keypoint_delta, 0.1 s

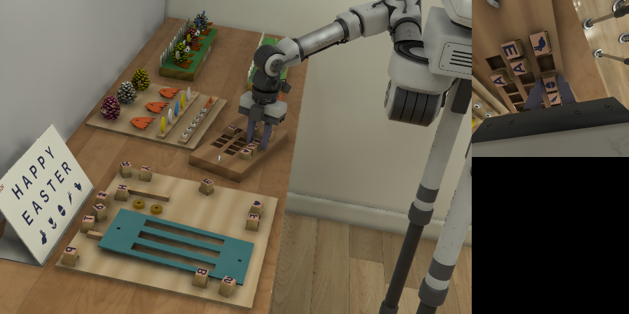R 160 816 1589, 0 100 0, 89 0 -46, 30. Base. Camera 1661, 6 48 88, 99 -13 0

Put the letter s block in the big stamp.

R500493500495500502505500498 B500500500
